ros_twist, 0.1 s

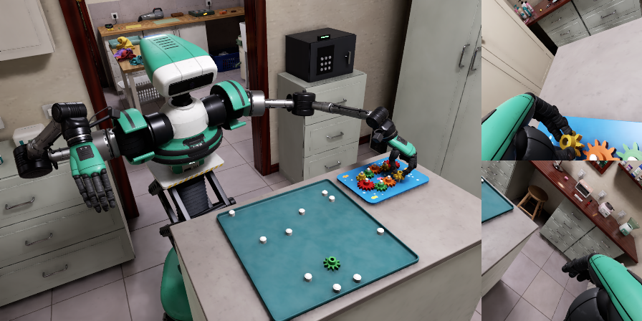R 359 -381 1148, 0 -1 -100, 100 -8 0, 96, tips 15 -12 123, 21 106 124, 4 106 125, -13 107 122, -28 104 102. L 613 563 931, 1 1 -100, -87 -48 -1, 13, tips 15 -30 124, 23 -59 125, 6 -59 125, -10 -43 56, -22 -42 51. Base. Camera 1177 -467 1665, -72 45 -52, 57 82 -7

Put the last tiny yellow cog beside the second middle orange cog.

right_twist: {linear: {x: 0.000, y: 0.000, z: 0.000}, angular: {x: 0.00, y: 0.00, z: 0.00}}
right_gripper: {position: 0.096}
right_thumb: {thumb_x: 0.000, thumb_y: 0.000, thumb_z: 0.000}
right_index: {index_x: 0.000, index_y: 0.000, index_z: 0.000}
right_middle: {middle_x: 0.000, middle_y: 0.000, middle_z: 0.000}
right_ring: {ring_x: 0.000, ring_y: 0.000, ring_z: 0.000}
right_little: {little_x: 0.000, little_y: 0.000, little_z: 0.000}
left_twist: {linear: {x: -0.001, y: -0.001, z: -0.059}, angular: {x: 0.00, y: 0.00, z: 0.00}}
left_gripper: {position: 0.000}
left_thumb: {thumb_x: 0.000, thumb_y: 0.000, thumb_z: 0.000}
left_index: {index_x: 0.000, index_y: 0.000, index_z: 0.000}
left_middle: {middle_x: 0.000, middle_y: 0.000, middle_z: 0.000}
left_ring: {ring_x: 0.000, ring_y: 0.000, ring_z: 0.000}
left_little: {little_x: 0.000, little_y: 0.000, little_z: 0.000}
cmd_vel: {linear: {x: 0.000, y: 0.000}, angular: {z: 0.00}}
